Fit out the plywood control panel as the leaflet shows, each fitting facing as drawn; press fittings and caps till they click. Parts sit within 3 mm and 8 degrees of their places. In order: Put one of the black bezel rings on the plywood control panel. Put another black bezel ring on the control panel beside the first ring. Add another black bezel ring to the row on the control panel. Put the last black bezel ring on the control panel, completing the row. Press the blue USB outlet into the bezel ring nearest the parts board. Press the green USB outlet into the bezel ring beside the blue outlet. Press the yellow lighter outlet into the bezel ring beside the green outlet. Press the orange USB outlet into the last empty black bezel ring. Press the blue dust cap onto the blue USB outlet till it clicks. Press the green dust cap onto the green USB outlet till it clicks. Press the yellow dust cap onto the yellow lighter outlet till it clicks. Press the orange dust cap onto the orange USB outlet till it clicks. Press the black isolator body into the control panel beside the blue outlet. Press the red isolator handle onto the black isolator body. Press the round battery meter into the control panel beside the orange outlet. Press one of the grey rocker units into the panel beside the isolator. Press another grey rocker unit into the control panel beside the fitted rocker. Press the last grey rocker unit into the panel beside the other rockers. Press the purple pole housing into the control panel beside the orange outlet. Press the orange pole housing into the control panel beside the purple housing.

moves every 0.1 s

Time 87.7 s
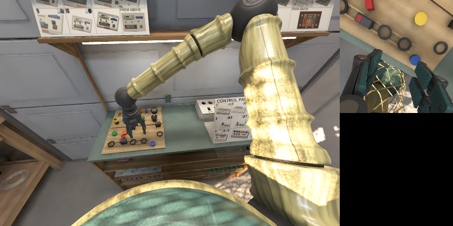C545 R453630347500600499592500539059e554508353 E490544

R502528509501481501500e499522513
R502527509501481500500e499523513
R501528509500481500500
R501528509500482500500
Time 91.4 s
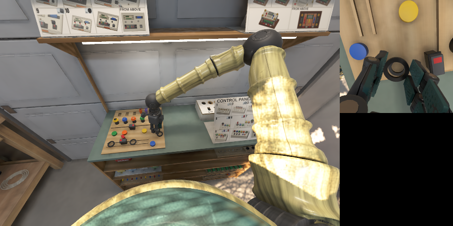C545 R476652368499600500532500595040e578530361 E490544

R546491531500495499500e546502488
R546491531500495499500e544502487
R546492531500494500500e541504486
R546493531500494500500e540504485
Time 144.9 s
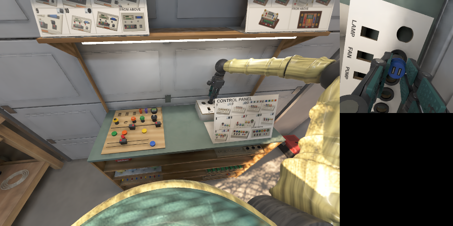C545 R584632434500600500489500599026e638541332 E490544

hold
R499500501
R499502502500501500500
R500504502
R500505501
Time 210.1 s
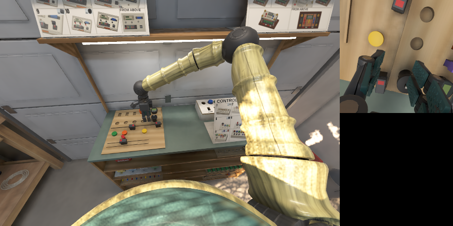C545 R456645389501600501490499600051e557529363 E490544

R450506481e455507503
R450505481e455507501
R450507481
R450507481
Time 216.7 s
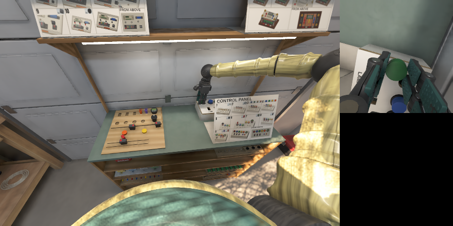C545 R562636424500600500490500599033e631537336 E490544

R552500519e518510488
R552501519e516511490
R551502518
R549503517
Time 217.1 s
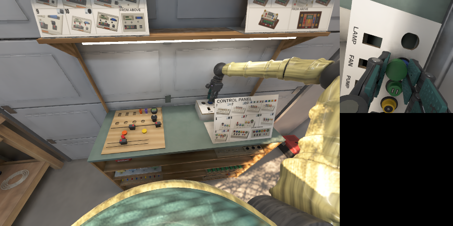C545 R585637432500600499490501599033e638541332 E490544

R544504516
R533506512e507511497
R520507507e505509498
R509504503
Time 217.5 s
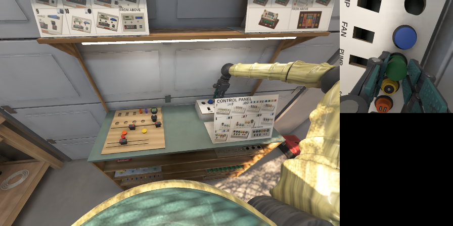C545 R598640436500600500490500599033e641545330 E490544

R501500501
hold
hold
hold
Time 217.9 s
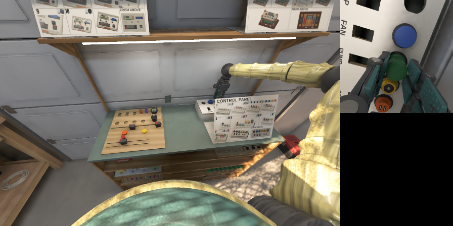C545 R598640436501600500490500599033e641545331 E490544

hold
hold
R498499499
hold
hold
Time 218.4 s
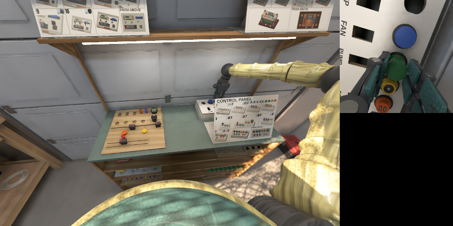C545 R598640436501600500490500599033e641545331 E490544

hold
R499500499
R499503499
R499505499
R499505500
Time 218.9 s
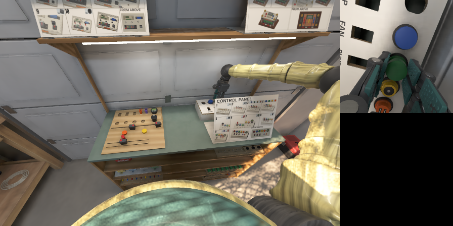C545 R597641436501600500490500599033e641545331 E490544

R499505500
R499505499
R499505499
R500505500
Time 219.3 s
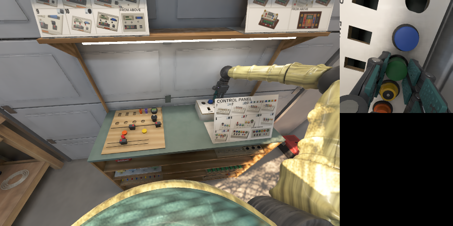C545 R597644436501600500490500599033e640546331 E490544

R500505500
R500506499
R500508499
R500511500
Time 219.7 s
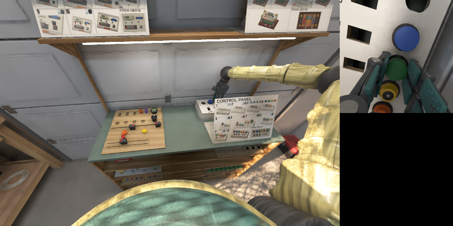C544 R597644437501600500490500599033e640546332 E490544

R499512500
R500500500
hold
hold
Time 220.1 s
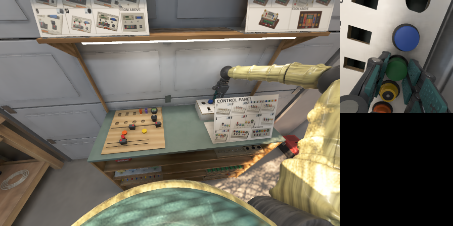C545 R597644436500600499490501599033e640546331 E490544

R499500500501500500500
hold
hold
R499500500501500500514
hold
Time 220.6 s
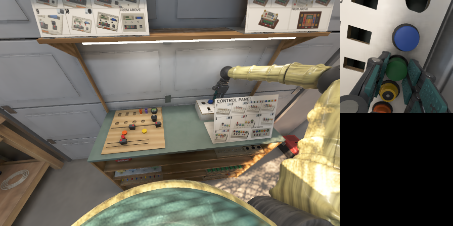C545 R597644436500600500490500599038e640546332 E490544

hold
hold
R500496499
R500489499
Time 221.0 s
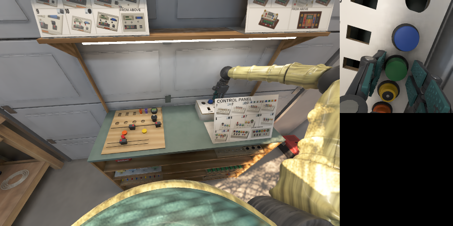C545 R597644436500600500490500599047e640546331 E490544

R494484497
R483485493
R470490487e497492500
R459493482e495492502
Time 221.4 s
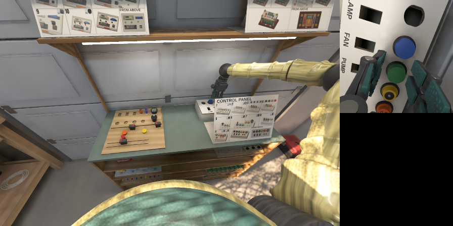C545 R591639433500600501490499599047e640542330 E490544

R453496479e493492504
R451498478e490491506
R449499478499500501504e487490508
R449499478e485491510
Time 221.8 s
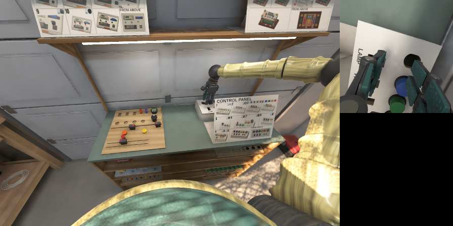C545 R573638426501600501490499599047e636538333 E490544

R450500478e484491511
R450501478e482491512
R450502478e480492513
R450502478e477492514
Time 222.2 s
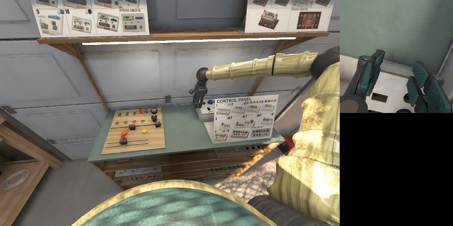C545 R548638415500600500490500599051e628534338 E490544

R450502478e475492515
R450502477e474492515
R450503478e472493516
R450504478e470494516
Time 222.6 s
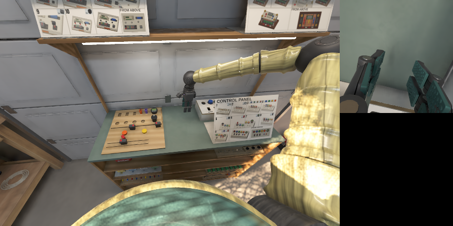C545 R527640406500600500490500599051e616531345 E490544

R451505478e467494516
R451506478e466495516
R451505478500500500500e464496516
R451505478e462497515
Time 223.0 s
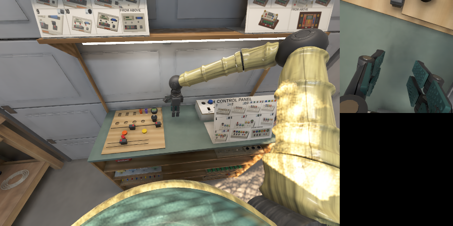C545 R508642398500600500490500599051e601528352 E490544

R451506478e461497514
R451508479e460499514
R451508479e457501514
R451509478e457501512
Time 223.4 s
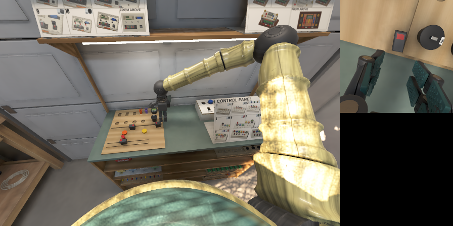C545 R484645388501600500490500599051e583527358 E490544

R452511478e456502511
R452513478e455505510
R454515480e456507509
R458518482e458510508
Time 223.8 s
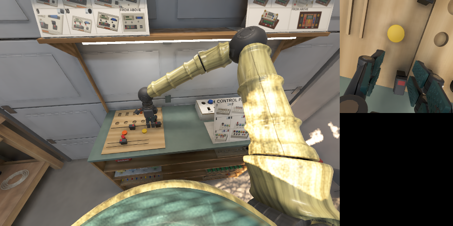C545 R466650380501600501490500599051e563528363 E490544

R466519485e465512507
R479518491e477511505
R491513495
R498506499
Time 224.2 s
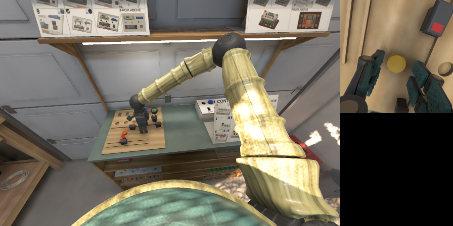C545 R453658375501600500490500599051e552533365 E490544

hold
hold
R499506499
R498512499
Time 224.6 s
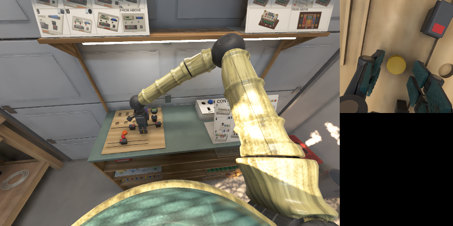C545 R453659375500600501490499599051e551534365 E490544

R498512500
R499508500
R501504500
hold
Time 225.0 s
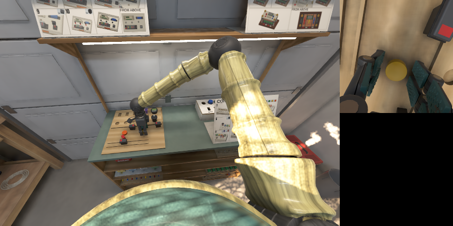C545 R452663375500600501490499599051e549535366 E490544

R500500500
R499500499499500500472
hold
hold
